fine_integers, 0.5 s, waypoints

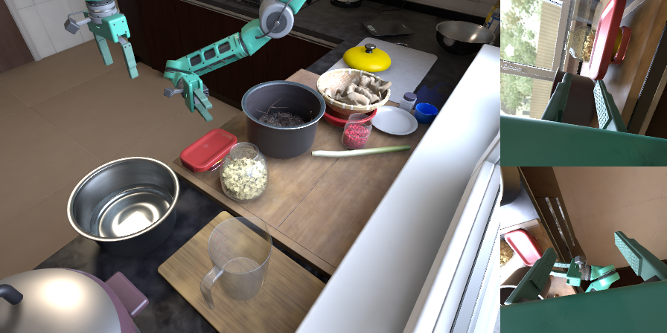R 475 -50 1056, 0 0 -100, 0 -100 0, 104. L 338 135 904, 33 94 -10, -2 -10 -100, 38. Base. Camera 882 730 1487, -55 -44 -71, -63 78 0
47545,-5008,105643,31408,-5,3,10400,33828,13507,90399,-16515,2699,-2704,3830,0,0,0

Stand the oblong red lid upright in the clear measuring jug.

47578,-5016,105658,31416,-1,2,10400,34246,14262,86417,-15529,2814,-2789,3830,1,9,-1
